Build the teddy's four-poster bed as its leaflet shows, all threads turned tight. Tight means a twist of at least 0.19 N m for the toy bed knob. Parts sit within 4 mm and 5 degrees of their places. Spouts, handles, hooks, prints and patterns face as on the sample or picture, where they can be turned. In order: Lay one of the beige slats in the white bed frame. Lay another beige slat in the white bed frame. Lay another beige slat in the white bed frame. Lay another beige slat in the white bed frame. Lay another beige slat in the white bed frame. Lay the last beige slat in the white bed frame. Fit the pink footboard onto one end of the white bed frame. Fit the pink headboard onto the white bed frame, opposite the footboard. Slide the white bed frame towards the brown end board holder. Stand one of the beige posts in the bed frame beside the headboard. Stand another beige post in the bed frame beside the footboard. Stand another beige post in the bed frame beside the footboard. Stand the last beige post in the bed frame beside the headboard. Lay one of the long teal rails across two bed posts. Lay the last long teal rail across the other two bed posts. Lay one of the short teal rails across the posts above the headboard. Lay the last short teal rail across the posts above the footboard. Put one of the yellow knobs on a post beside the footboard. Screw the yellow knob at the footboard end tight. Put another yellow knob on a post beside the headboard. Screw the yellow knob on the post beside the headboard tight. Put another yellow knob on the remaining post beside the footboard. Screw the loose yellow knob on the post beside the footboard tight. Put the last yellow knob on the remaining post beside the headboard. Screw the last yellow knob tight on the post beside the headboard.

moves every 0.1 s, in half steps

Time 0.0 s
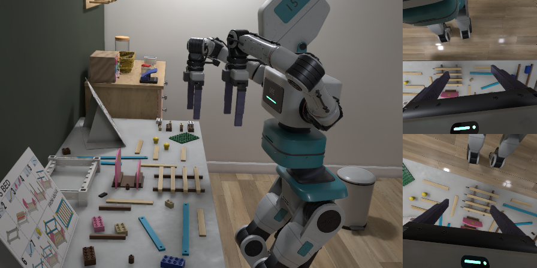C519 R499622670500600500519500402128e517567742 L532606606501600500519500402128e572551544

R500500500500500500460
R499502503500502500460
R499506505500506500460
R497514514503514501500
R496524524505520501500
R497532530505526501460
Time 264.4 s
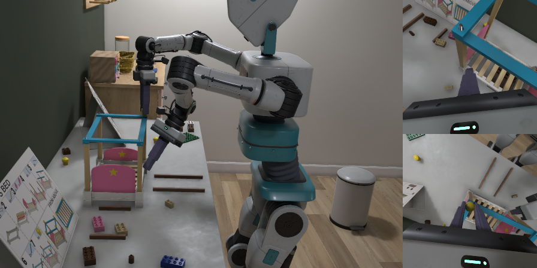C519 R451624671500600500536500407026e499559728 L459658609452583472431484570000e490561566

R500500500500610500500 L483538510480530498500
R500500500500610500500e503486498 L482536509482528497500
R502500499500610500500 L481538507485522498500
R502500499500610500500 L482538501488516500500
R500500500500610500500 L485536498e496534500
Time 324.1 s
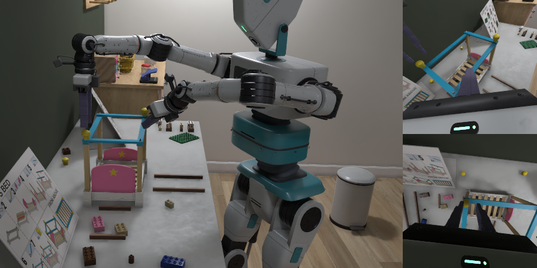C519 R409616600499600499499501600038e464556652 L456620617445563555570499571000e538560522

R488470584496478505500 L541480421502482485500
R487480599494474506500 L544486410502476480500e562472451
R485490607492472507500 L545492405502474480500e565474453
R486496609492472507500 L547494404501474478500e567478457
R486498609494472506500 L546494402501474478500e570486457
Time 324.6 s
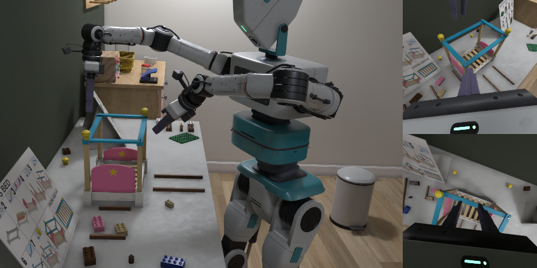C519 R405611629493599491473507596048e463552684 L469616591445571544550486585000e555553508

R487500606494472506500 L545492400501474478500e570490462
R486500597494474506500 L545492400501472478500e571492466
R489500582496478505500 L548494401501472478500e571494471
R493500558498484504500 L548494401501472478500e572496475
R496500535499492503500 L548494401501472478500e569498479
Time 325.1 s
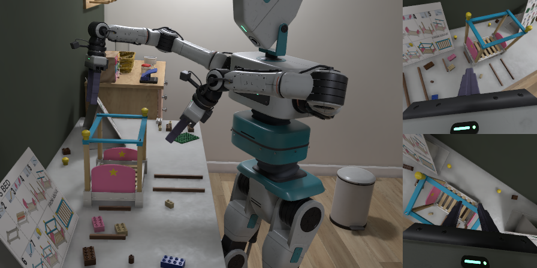C519 R403611651491598485454509588048e468556705 L482613564450581532523477595000e575552499

R498500515 L547492399500472481500e569502482
L547492399500470484500e569502486
R500502500500500500500 L547492399499468487500e566504490
L545492400499468487500e563508492
L545490400499468487500e558508495
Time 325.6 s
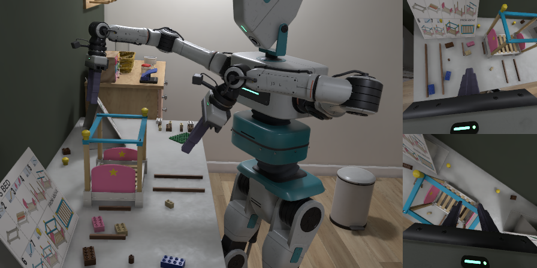C519 R402611652491598485453509588048e468556706 L494611540453586520495475597000e594553496

R500500500 L545490400497468488500
L547490399497468488500
L548492401497468488500
L546490402498468489500e539508502
L546490402498468489500e533506504
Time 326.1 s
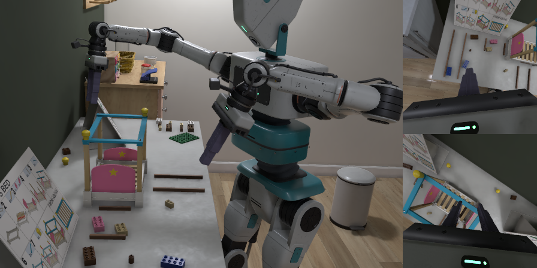C519 R402611652491598485453509588048e468556706 L507608513459591506465478591000e608557495

L542490411498470489500e525506503
L536492424498476489500
L526494447498482492500
L515498467498488497500
L508498486
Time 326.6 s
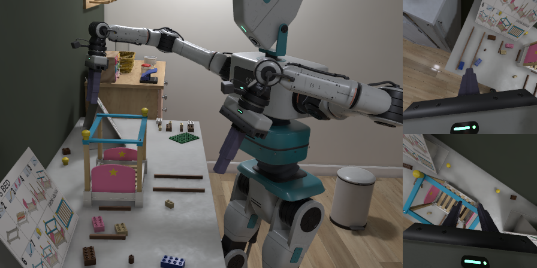C519 R402611652491598485453509588048e468556706 L516606495465594497445482582000e612559496

hold
L500500500499500498500
hold
hold
hold
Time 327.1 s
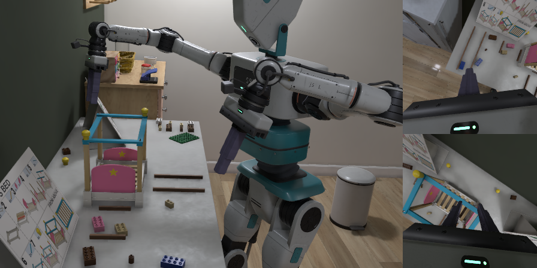C519 R402611652491598485453509588048e468556706 L516606495466594497445483582000e612559496

B500500507
B500500519
R501500497 B500500532
B500500544
R501498497 L502500499 B500500555
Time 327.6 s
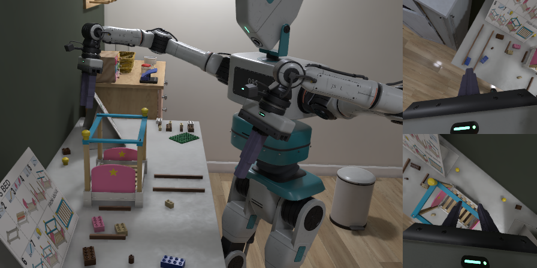C519 R401611632492598484444509582048e462556696 L531606489467594493436483575000e624559499

R499498498 L502500499 B500500564
R501500497500498500500 L502500499 B500500570
R501500497 L502500499 B500500574
B500500575
B500500574
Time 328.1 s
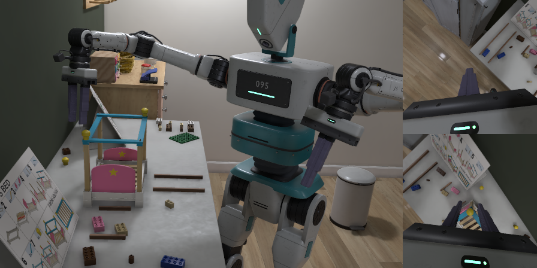C519 R406611584497598483423509563048e448556663 L570606482470594484419483555000e656559516

B500500570
B500500563
B500500555
B500500545
R499500503 B500500532
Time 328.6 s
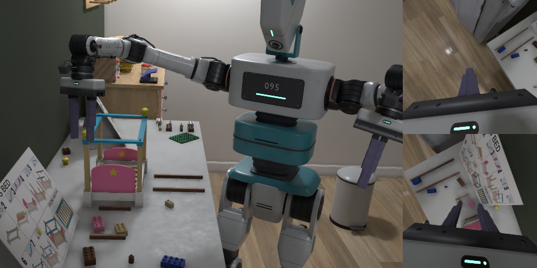C519 R419610549501599483412509546048e443556633 L601606484474594478409483537000e679559537

L497500499 B500500519
R497500502
R497500502500502500500 L496500500
hold
L500500500
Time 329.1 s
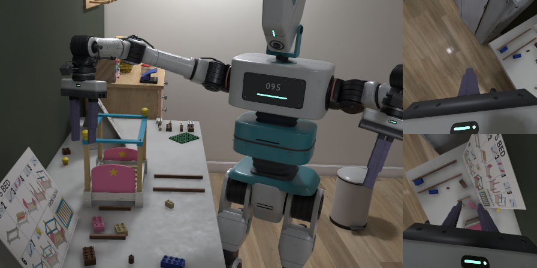C519 R421610547501599483411509545048e443556629 L603606484474594478408483535000e682559540

hold
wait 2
R492500510500498500500
R482500520498496501500
R465500535497494502500
R449500552497490502500
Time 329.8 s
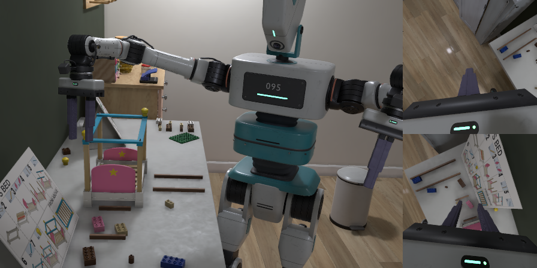C519 R417610551501598482410508542048e442557633 L604606484474594478408483535000e682559540

R435500567497488502500
R429500576495486503500
R429506576495484503500
R431514572495484503500
R445534559495486503500
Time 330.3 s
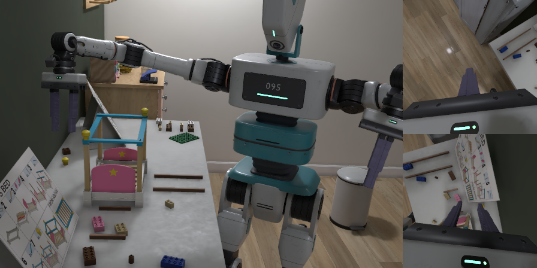C519 R398612570501597477405508529048e441563645 L604606484474594478408483535000e682559540

R457558545496486505500
R468582531496486505500
R477596523496486505500
R481604519495486503500
R481606519493484504500e498524513
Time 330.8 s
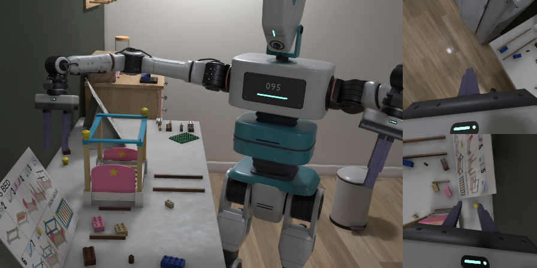C519 R390634579501596473401506516048e440571652 L604606484474594478408483535000e682559540

R481606519494484506500e500520507
R481604519494486506500e498522501
R481604519493486504500e498524492
R483604518494486506500
R484594517496488505500
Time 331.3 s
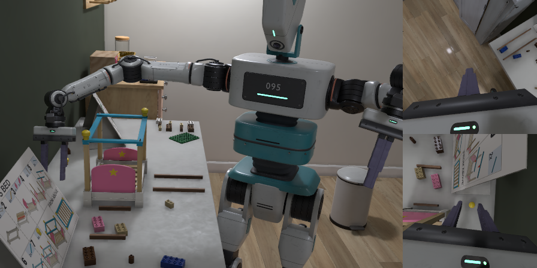C519 R385663584502595468400502501048e440577651 L603606484474594478408483535000e682559540

R485580514496490505500
R489556509497492502500
R494534506498494501500
R497514502
hold
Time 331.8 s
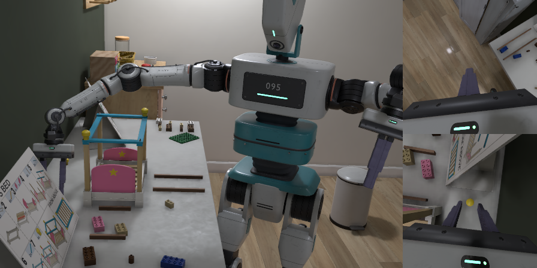C519 R382677586502594466400500494048e440583646 L603606484474594478408483535000e682559540

hold
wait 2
R500504500
R501510497
R500520493
R501526490
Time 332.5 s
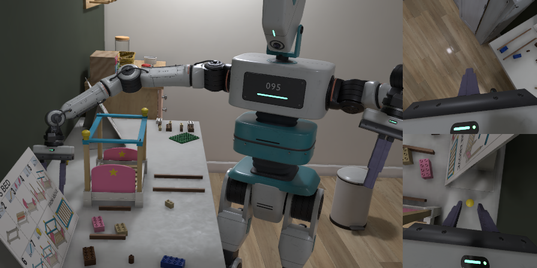C519 R382679586502594466400500495048e440585644 L604606484474594478408483535000e682559540

R501530490
R499528491
R499524491
R500518493
R501512495
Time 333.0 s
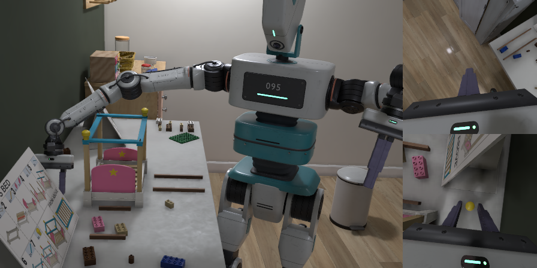C519 R383686583502594466400500494048e440589639 L603606484474594478408483535000e682559540

R498508497
R499504498
hold
R500500500500500500460
R500500500500500500460
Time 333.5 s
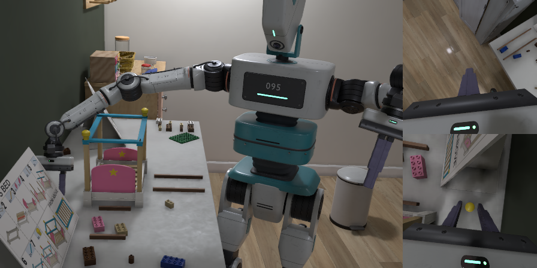C519 R382687583502594466400500495048e440590638 L604606484474594478408483535000e682559540

R500500500500500500460
R500500500500500500460
hold
R500500500
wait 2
R500494500
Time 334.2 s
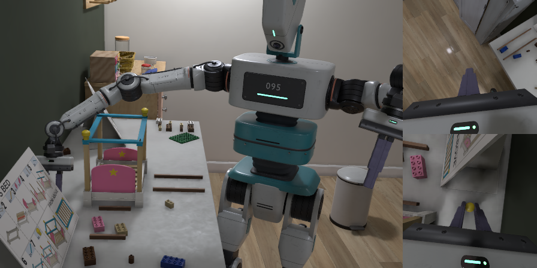C519 R382687583502594466400500494026e441590638 L603606484474594478408483535000e682559540

R500484500
R501470502
R502454499
R505436497500496500500
R510420494500492500500
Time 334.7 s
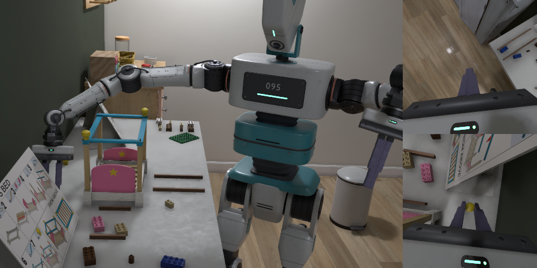C519 R383674582502594466400500493026e440584643 L603606484474594478408483535000e682559540

R514406492502488499500
R517398490502486499500
R519396486502486499500
R521396488500484500500e502464511
R521396488502484499500e502466503
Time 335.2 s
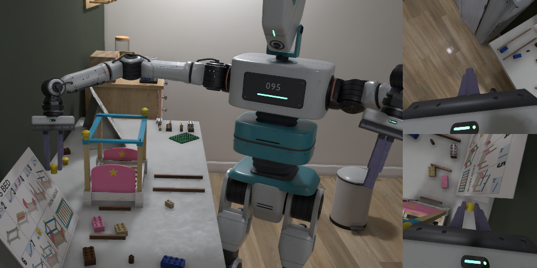C519 R387649579506594467402499481026e440574650 L603606484474594478408483535000e682559540

R521394488502484499500
R519394486502484499500
R519396486500484500500
R525402483502484499500
R529410478502484499500
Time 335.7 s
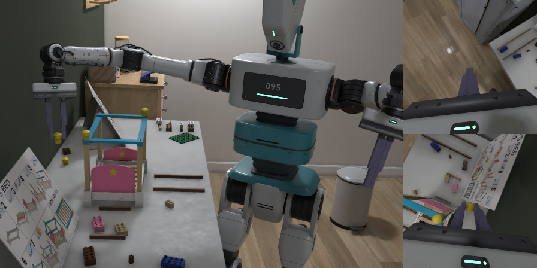C519 R394618575511595470406500465026e440567648 L603606484474594478408483535000e682559540

R534432475503486501500
R537456473500488500500
R534478475500490500500
R525494483
R513500490499498498500
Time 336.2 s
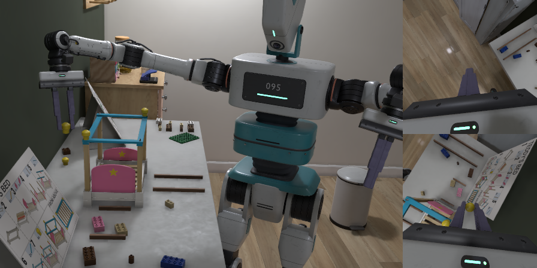C519 R402610569513595472410500457026e441563644 L603606484474594478408483535000e682559540

hold
hold
hold
B500500508
R500500500 B500500521
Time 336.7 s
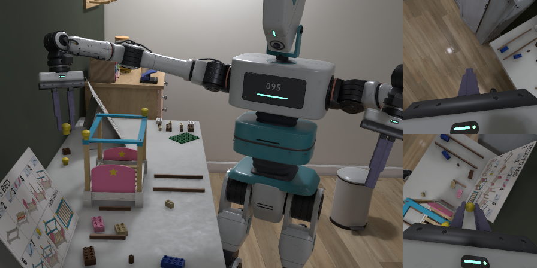C519 R403610567515595471410500456026e440563643 L606606485475594477407483534000e683559541

R502500496 B500500537
R502500496501500502500 L504500500 B500500550
B500500560
R502498499 B500500567
B500500571
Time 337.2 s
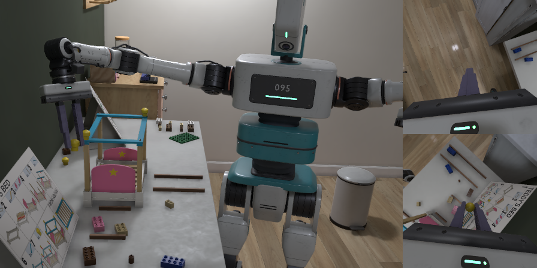C519 R420610531520595475422500438026e440563616 L636606494480594472402483513000e698559563

B500500572
B500500569
R500500500 B500500562
B500500553
B500500541
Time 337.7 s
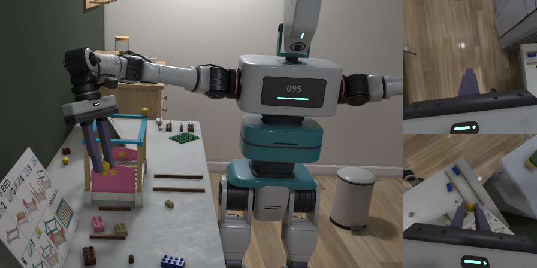C519 R445610499524595480437500422026e447563583 L664606510486594469402483492000e710559595

R498500501 B500500526
R497500502 L497500499 B500500511
R495500503 L496500498 B495500502
B485500499
B472500499
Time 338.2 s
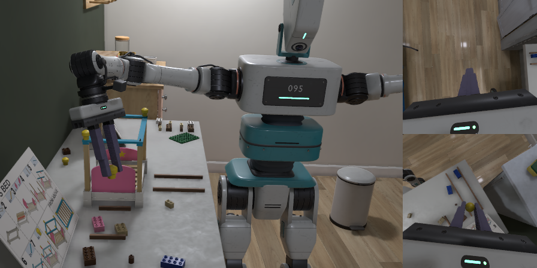C519 R451610497526595482441500419026e449563580 L668607517488594468402483487000e711559603

B461500500
B452500500
B445500500
B439500500
B436500501
